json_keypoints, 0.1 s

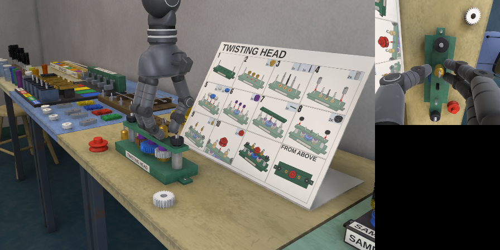R 614 -17 99, 0 -1 -100, -99 -14 0, 23, tips 0 -23 177, 15 22 178, -15 22 178. Base. Camera 316 -657 334, 46 83 -31, 88 -48 0
{"arm": {"points": [613.6, -15.5, 219.3, 635.5, -14.1, 99.4, 592.7, -20.1, 99.3], "thumb": [0.0, -23.5, 176.9], "index": [15.2, 22.1, 178.4], "middle": [-15.2, 22.3, 178.0]}, "base": [0.0, 0.0, 0.000]}

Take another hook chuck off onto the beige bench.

{"arm": {"points": [613.8, -15.4, 219.5, 630.5, -14.7, 99.5, 598.1, -19.3, 99.5], "thumb": [0.0, -17.5, 176.9], "index": [15.2, 16.1, 178.4], "middle": [-15.2, 17.3, 178.0]}, "base": [0.1, 0.1, 0.000]}
